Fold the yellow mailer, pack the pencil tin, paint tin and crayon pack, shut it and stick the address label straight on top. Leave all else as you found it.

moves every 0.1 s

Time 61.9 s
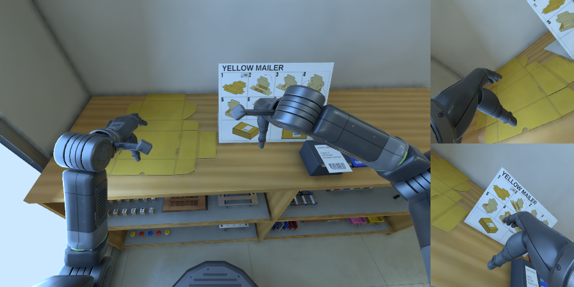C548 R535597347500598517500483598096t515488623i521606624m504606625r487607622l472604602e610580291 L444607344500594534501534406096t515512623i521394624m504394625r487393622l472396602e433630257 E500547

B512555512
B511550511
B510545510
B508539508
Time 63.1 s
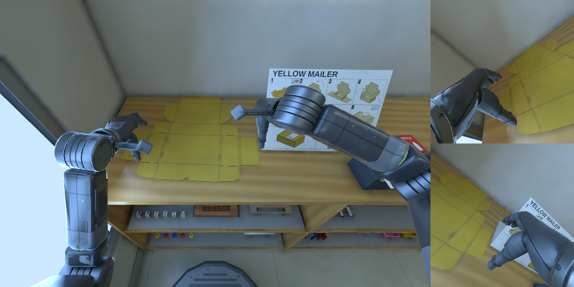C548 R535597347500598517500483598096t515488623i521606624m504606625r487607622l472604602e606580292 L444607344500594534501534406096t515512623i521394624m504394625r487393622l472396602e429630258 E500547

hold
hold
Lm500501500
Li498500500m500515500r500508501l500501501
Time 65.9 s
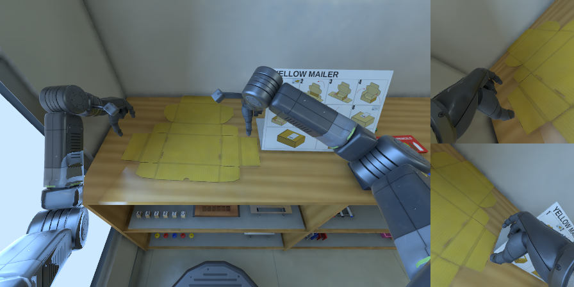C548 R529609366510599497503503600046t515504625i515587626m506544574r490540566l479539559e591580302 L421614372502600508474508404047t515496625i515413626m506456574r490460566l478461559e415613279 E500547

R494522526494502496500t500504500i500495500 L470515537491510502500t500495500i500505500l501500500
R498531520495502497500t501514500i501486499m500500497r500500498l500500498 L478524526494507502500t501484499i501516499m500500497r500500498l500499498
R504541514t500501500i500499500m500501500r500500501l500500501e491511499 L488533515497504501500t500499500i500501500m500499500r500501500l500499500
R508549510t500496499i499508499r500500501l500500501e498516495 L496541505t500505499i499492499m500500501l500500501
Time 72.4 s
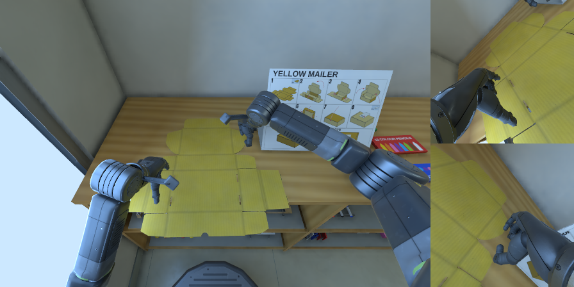C548 R530631369508599487482514597019t516524605i516573612m506544573r490540565l479539559e590586300 L462631319500600500491500400072t515512623i515394624m506457574r490460566l479461559e430633244 E500547

R493503553500493504500t500503500i501496495m500500499r500500499l500500499 L546501482500492500500e507499512
R493503550500493504500t499491502i499506498m500500502r500500502l500500501 L544501483500492500500e505497518
R496502533t500493501i500504499r500500501 L528500488e503498515
L511500494499498499500e501499507
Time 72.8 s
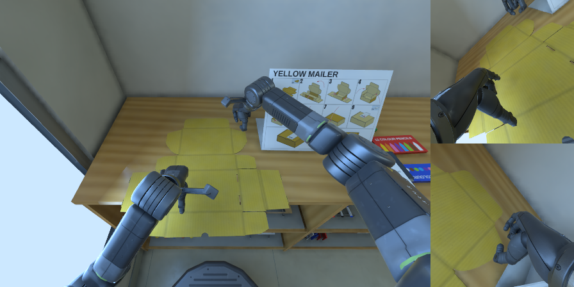C548 R527633387504599486473515595024t516520607i516574608m506543574r490540566l479539559e577582306 L478632313499600501502501400072t515512623i515394624m506457574r490460566l479461559e432633249 E500547

Le500500501
hold
hold
hold
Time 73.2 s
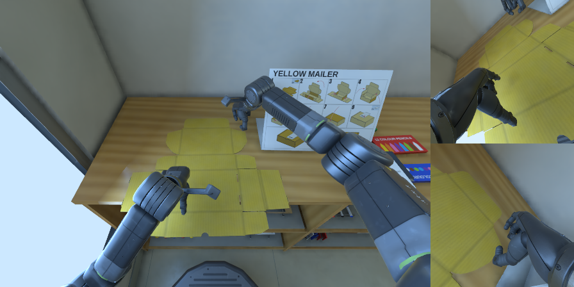C548 R527632387504599487473514595028t516517607i517576608m506543574r490540566l479539559e577582306 L479632313501600500502500400072t515512623i515394624m506457574r490460566l479461559e432633249 E500547

R500500500 L499499500
R499500501 L498500500
hold
hold
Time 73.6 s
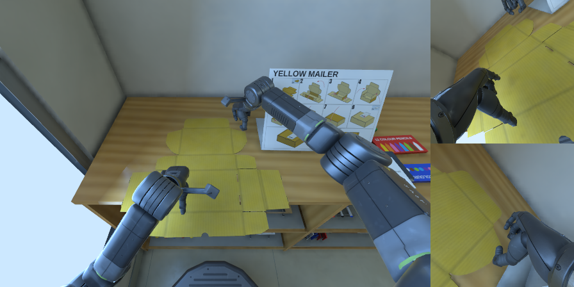C548 R527633388504599487473514595028t516517607i517576608m506543574r490540566l479539559e576582306 L478632313501600500502500400072t515512623i515394624m506457574r490460566l479461559e431633249 E500547

hold
R500500500496500499500 L500511499
R499502501493500498500 L500522499
R499503501493500498500 L500522498502500500500
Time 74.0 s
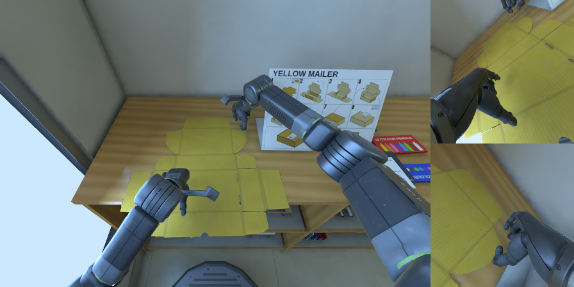C548 R527633388505598482473519594028t516517607i517576608m506543574r490540566l479539559e573581308 L478637313500600499502499400072t515512623i515394624m506457574r490460566l479461559e430633246 E500547

R499502500495500498500 L499513498504500500500
R500500500497500499500 L500505498506500500500
R500500500498500499500 L500502497507500500500
R501501499498500499500 L500500497507500500500
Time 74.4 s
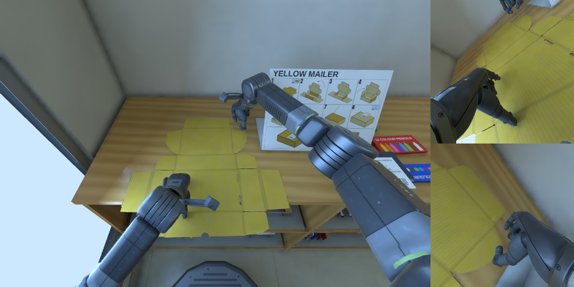C548 R527634388507597477473524593028t516517607i517576608m506543574r490540566l479539559e569579309 L479640313500600506502506400072t515512623i515394624m506457574r490460566l479461559e427633241 E500547

R500500499498500499500 L500500497506500500500
R499500499498500500500 L500501498506500500500
R500500500498500500500 L500502498507500500500
R500500500498500499500 L500502497507500500500
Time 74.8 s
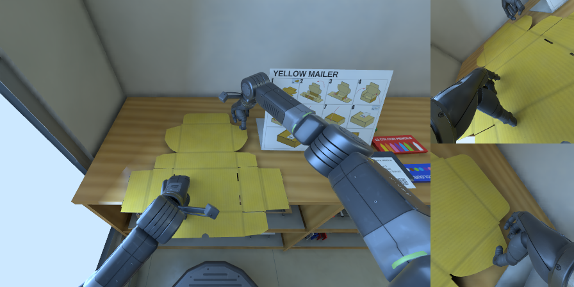C548 R527635388507596474473527592028t516517607i517576608m506543574r490540566l479539559e566579309 L479641313500599515502515401072t515512623i515394624m506457574r490460566l479461559e424633237 E500547

L500501497506500501500
R500499499 L500500498504500500500
hold
R501500499499500500500
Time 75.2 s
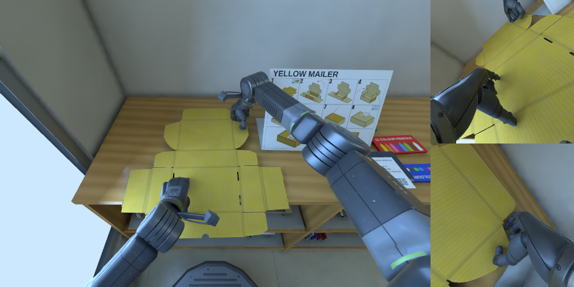C548 R527635388508596473474529592028t516517607i517576608m506543574r490540566l479539559e565578310 L479641312500598520502520402072t515512623i515394624m506457574r490460566l479461559e423633234 E500547

hold
hold
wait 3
R500498499
hold
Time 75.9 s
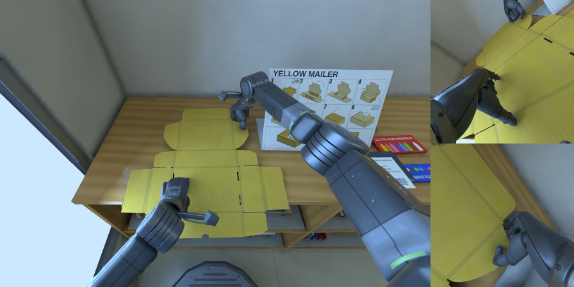C548 R527635388508596472474530592028t516517607i517576608m506543574r490540566l479539559e565578310 L479641312500598520502520402072t515512623i515394624m506457574r490460566l479461559e423633234 E500547

hold
hold
R501498493
R501498487 Lt501500500
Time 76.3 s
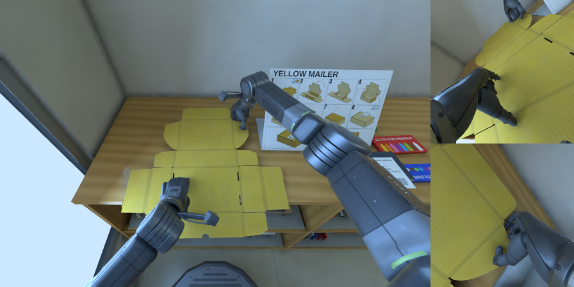C548 R527635387508596472474529592028t516517607i517577608m506543574r490540566l479539559e566578310 L479641312501598520502520402072t515512623i515394624m506457574r490460566l479461559e423633234 E500547

R501498482
R501498482 L500501500499499501500
R501496486501498500500 L500502501493499501500
R501494491502497501500 L500502502486500500500
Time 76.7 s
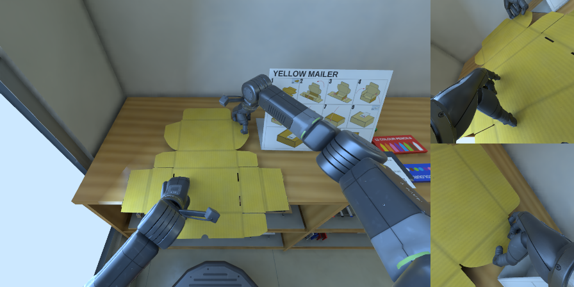C548 R527634381509596473472528592028t516517607i516578608m506544574r490540566l479539559e574581307 L478641312500599515502515401073t515513623i515394624m506457574r490460566l479461559e424633235 E500547

R500493494502496501500i500499499 L500503503482500499500
R500491494502496501500i500498499 L500503503481500500500i501500500e515500528
R500482491503494501500 L500503502484500500500
R501471487505492502500i500497499 L500503501488500500500t501499500
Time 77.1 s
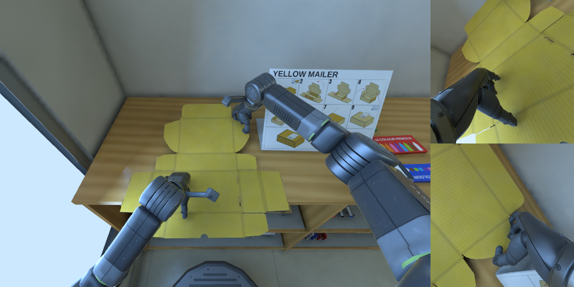C548 R528629378509597478466524591029t516517607i516579608m507543574r490540566l479539559e579582306 L479641313501600494502494400072t516512623i514394624m506457574r490460566l479461559e430633245 E500547

R502461479506489503500i500496499 L500505499492500500500t500499500i502500500
R503455472507488504500m499500500e537491489 Lt499500500
R503455464507486504500i501494498
R503459458507486504500
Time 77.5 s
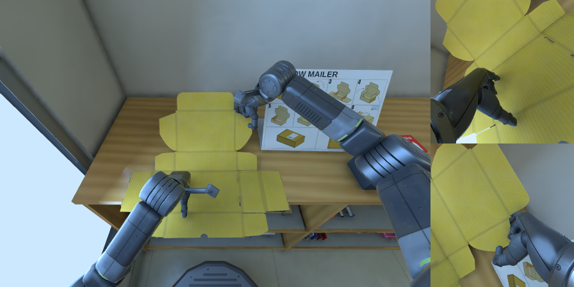C548 R529612368507599489450512586029t516517607i516580609m506543573r490540566l479539559e592579302 L479641313501600492502492400072t515512623i514395623m506457574r490460566l479461559e431633247 E500547

R503466453506486504500i501493497m500501501 Li503500501
R503472451506486505500i501493497
R503479448505485504500i501493497 Li504501501
R504484448504485504500m500501502
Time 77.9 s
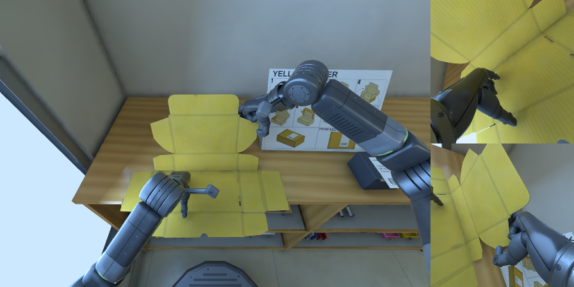C548 R530601348502600500434501575027t516517607i516575606m506544574r490540566l479539559e607579293 L479641313501600492503492400073t515512623i514392623m506457574r490460566l479461559e431633247 E500547

R504490447501483502500
R504496449500481501500i500498500 Li503503502
R503502454499480500500m500499499 L500507500495501500500i504504502
R503506460499481500500i500500501
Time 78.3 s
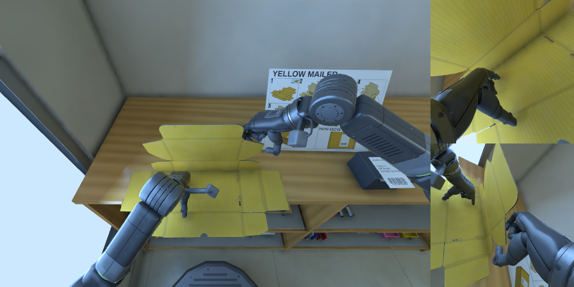C548 R532600328500600501417500556026t516517607i517573606m506544575r490540566l479539559e617579284 L478641314501600492502492400073t515512623i515393623m506457574r490460566l479461559e431633248 E500547

R503509463499481500500
R503510470499483500500i500501501 Li504505502
R501503492499494500500e505497495
R498495517499508500500i500501500 Li504505502
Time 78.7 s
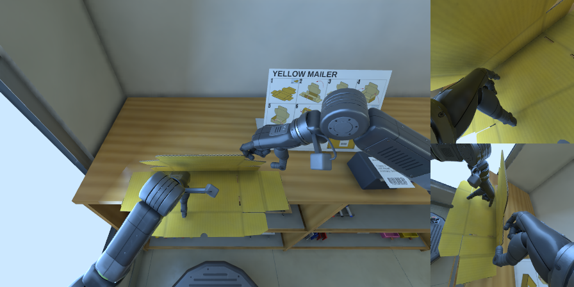C548 R533602320500600501410500543027t516517607i516575607m506543574r490540566l479539559e621579278 L478641314501600492503492400073t515512623i515392623m506457574r490460566l479461559e431633248 E500547

R496490532499516500500 L500507500
R495491536499518500500 Li504506503
R495494540500517500500i499501501 Li504506503
R495499544500517500500 Li504506503
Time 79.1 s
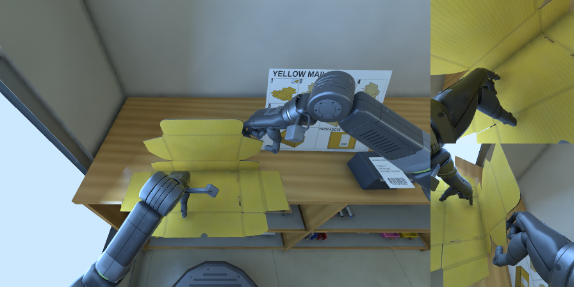C548 R531599334500600500422500563027t516517607i516576608m506543574r490540566l479539559e616578285 L478641314501600492503492400072t515512623i515394623m506457574r490460566l479461559e431633248 E500547

R496503548500517499500
R496506549499516498500i500501500
R496511550497515497500 Li504506502
R495516549496513496500
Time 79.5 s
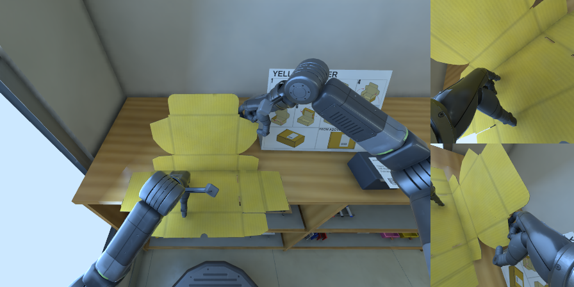C548 R530602353502600496438505578028t516517607i516577608m506543574r490540566l479539559e606578293 L478641314501600492503492400071t515512623i515396624m506457574r490460566l479461559e431633248 E500547

R495522547495512495500 Li504505502
R495525542495511495500
R497519526496508497500m501501501 Li504503501
R497510510m501501502
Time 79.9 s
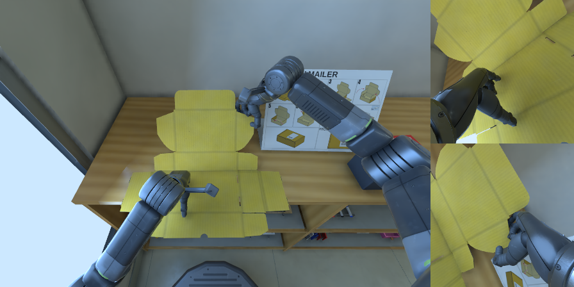C548 R529610367506599489449513585028t516517607i516577608m507544573r490540566l479539559e595579301 L478641314501600492503492400071t515512623i516397624m506457574r490460566l479461559e431633247 E500547

hold
Li503502501
hold
Li503501501
hold
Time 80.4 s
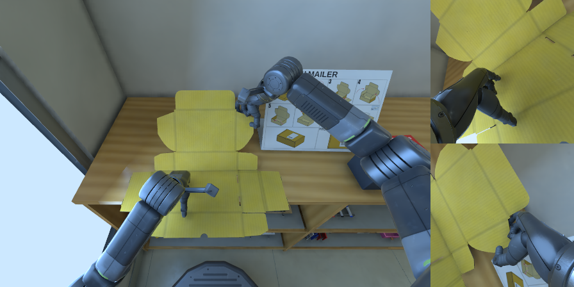C548 R529610367506599489449512585028t516517607i516577608m507544575r490540566l479539559e595579301 L478641314501600492503492400071t515512623i516395624m506457574r490460566l479461559e431633248 E500547

Rm499499500
L500506498496501500500t500493501i502504501
L494497496501503500500t500488502i500509502
L486487495506506500500t500486501i500512502
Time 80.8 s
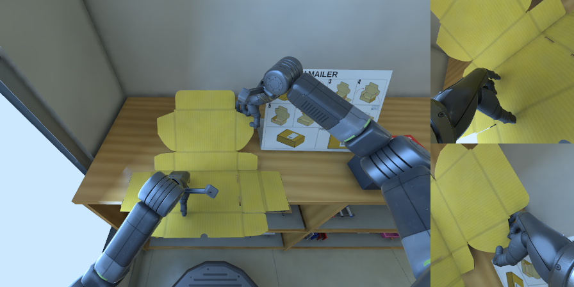C548 R529610367506599489449512585028t516517607i516577608m506544575r490540566l479539559e595579301 L478641313501600492502492400068t515508624i516394623m506457574r490460566l479461559e430633247 E500547

L472484500507509500500t500494500i499510501
L460489507504512500500t500497500i499505500
Ri500499500 L452495512501514500500t500499500
Ri500499499 L452498513500514500500t500491500i500507501
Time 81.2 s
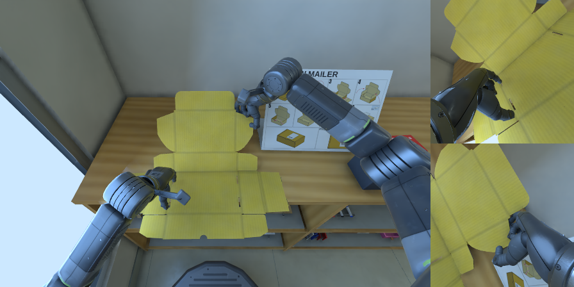C548 R529610366506599489449513585028t516517607i516577608m506543575r490540566l479539559e595579301 L466636315500600500489500401052t515499624i515407625m506457574r490460566l479461559e414629243 E500547

L467498509500509500500t500499500i500502500
L486499504t500495500i500506500
L498499500t500503500i500499500
hold
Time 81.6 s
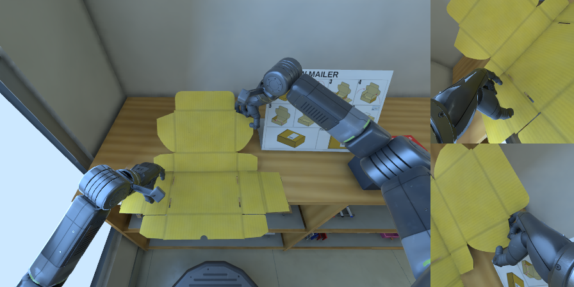C548 R529611366506599489449513585027t516517607i516576607m506543575r490540566l479539559e595579300 L455636318500600500478500402044t515494625i515412626m506457574r490460566l479461559e406625241 E500547

hold
hold
hold
L501499499
hold
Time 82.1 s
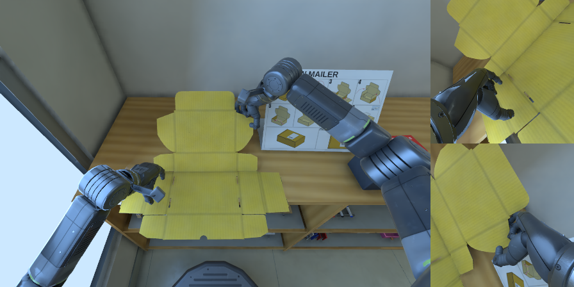C548 R529611366506599489449513585027t516517607i516576607m506543575r490540566l479539559e595579300 L455636318500600500478500402048t515496625i515410626m506457574r490460566l479461559e406625241 E500547

L501499499
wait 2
Le504503498
Le518510493
Le532517490
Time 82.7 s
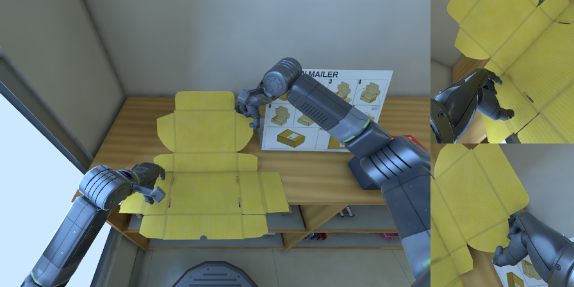C548 R529611366506599489449513585027t516517607i516576607m506543575r490540566l479539559e595579300 L455636318500600500478500402048t515496625i515410626m506457574r490460566l479461559e409627240 E500547

L501499499e540519490
Le543517491
Le544514492
Le545512494
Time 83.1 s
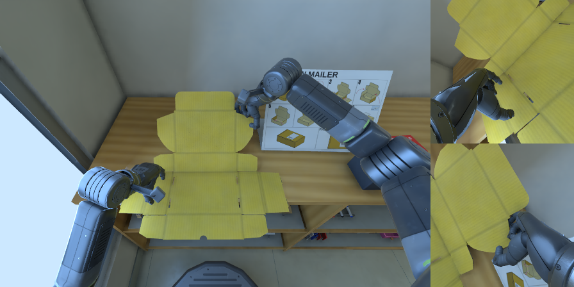C548 R529611366506599489449513585027t516517607i516576607m506543575r490540566l479539559e595579301 L455636318500600500478500402048t515496625i515410626m506457574r490460566l479461559e425633236 E500547

Le545510495
Le543507497
Le529503498
hold
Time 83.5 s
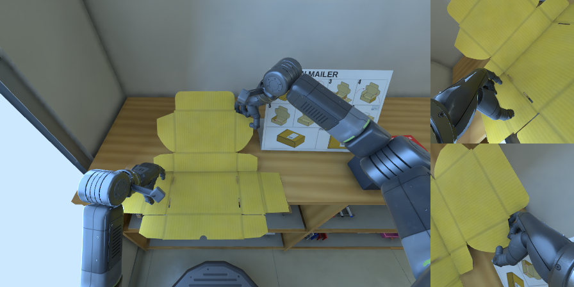C548 R529611366506599489449513585027t516517607i516576607m506543575r490540566l479539559e595579300 L455636317500600500478500402048t515496625i515410626m506457574r490460566l479461559e441636235 E500547

hold
hold
L480499505501506500500e465497505
L461499511500511500500e435490508
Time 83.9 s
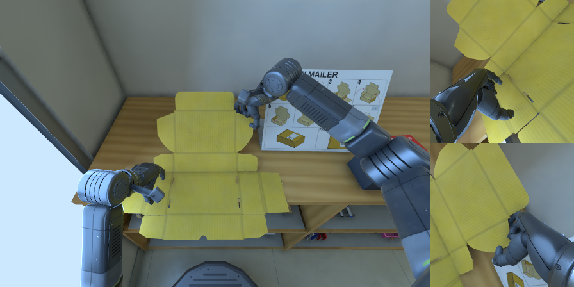C548 R529611366506599489449512585027t516517607i516576607m506543575r490540566l479539559e595579301 L453636318500600500476500403048t515496625i515410626m506457574r490460566l479461559e437636236 E500547

L450500514500513500500e434486509
L455502513500512499500
L471508507500508499500
L489513503
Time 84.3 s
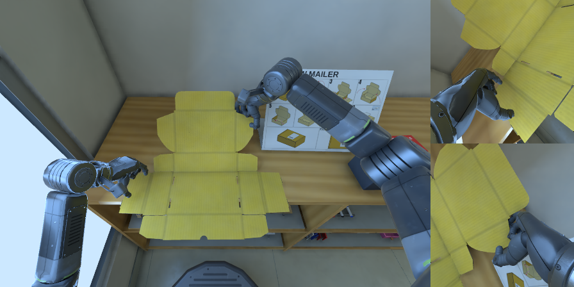C548 R529610366506599489449513585027t516517607i516576607m506543575r490540566l479539559e595579300 L437637323500600500461500408048t515496625i515410626m506457574r490460566l479461559e419631238 E500547

Ri500500501 L499517499
R502497496501499500500 L501518499
R503488481503496501500e516496492 L500513498
R504479464505492503500 Li500499499
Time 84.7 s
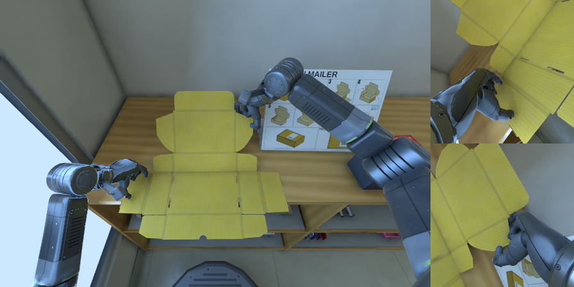C548 R529610366506599490448512585028t516517607i516577608m506543575r490540566l479539559e597579300 L436641324500600501460501408048t515497624i515411626m506457574r490460566l479461559e418631236 E500547

R504475453506489504500i500500499
R503479449505488505500 Li501498499
R502485449503486504500
R502490448502483502500
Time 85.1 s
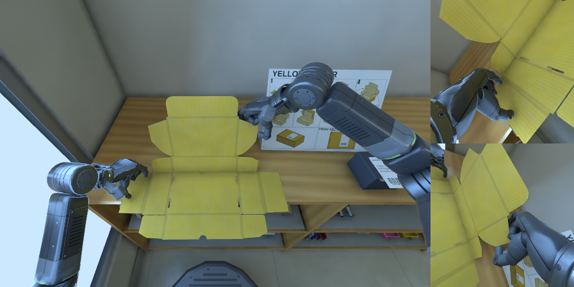C548 R531601347501600499436502576028t516517607i516577607m506543575r490540566l479539559e610578290 L436641324500600500460500408049t514497624i515410625m506457574r490460566l479461559e418631237 E500547

R502496451500482501500i500499500 Lt501500500i501498501
R502499453499481500500
R502504458499481500500
R502509463499481500500i500498500
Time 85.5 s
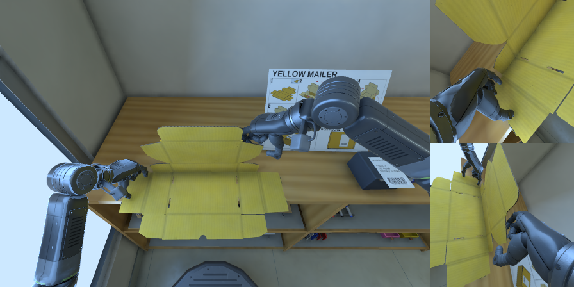C548 R532600328500600501419500558028t516517607i516577608m506543575r490540566l479539559e618578282 L436641324500600501460500408048t515496624i515410625m506457574r490460566l479461559e418631237 E500547

R501514466499481500500
R501517466499481500500
R501521466499481500500
R501526465499481500500 Lt501500501
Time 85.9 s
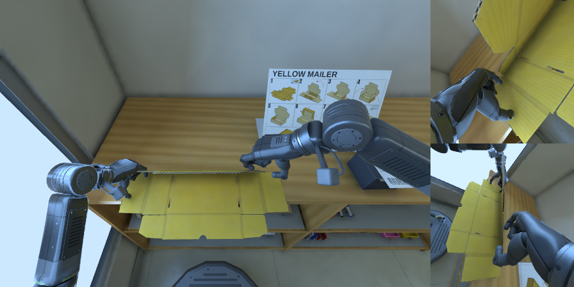C548 R533607312500600501405500532027t516517607i516576608m506543575r490540566l479539559e623580274 L436641324500600501460501408048t515496624i515410625m506457574r490460566l479461559e418631237 E500547

R500534466499482500500
R500537469500483500500 Lt502501501
R500525481500489500500
R499510493 Lt502501500
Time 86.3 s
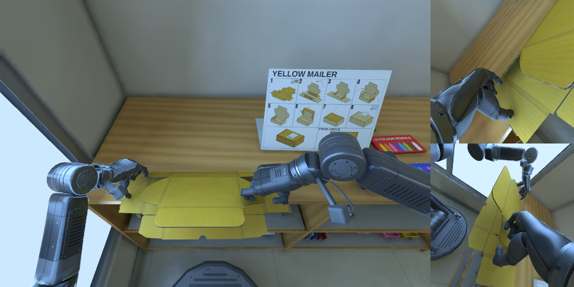C548 R534619299500600501401500510027t516517607i516576607m506543575r490540566l479539559e626583267 L436641324500600500460500408048t515496625i515410626m506457574r490460566l479461559e418631237 E500547

Re501497501
hold
Ri500501500 Lt502501500
hold
